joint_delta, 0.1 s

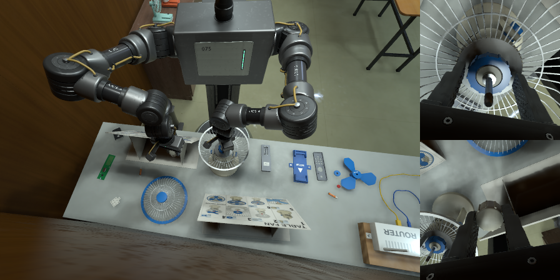R joints 117 29 -114 122 -69 15 -164, 452 -201 331, 0 0 -100, -27 -96 0, 31. L joints 98 -3 -109 114 -69 0 136, 381 6 212, 0 0 -100, -93 -36 0, 62. Torso joints 815. Base. Camera 762 -4 1095, -43 -6 -90, -3 100 -5

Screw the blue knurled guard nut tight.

R500500500501500500500469 L497501504499495500538480 B500500500
